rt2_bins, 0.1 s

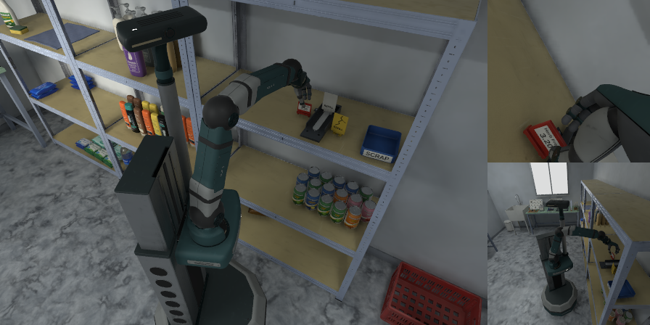R 373 509 74, 28 3 -96, 25 96 10, 35, tips 15 21 124, 21 71 125, 4 70 125. Base. Camera 270 -601 768, -10 72 -69, 99 12 -2

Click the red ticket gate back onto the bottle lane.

0 128 128 123 128 128 128 182 128 128 128 128 127 128 128 127 129 128 128 128
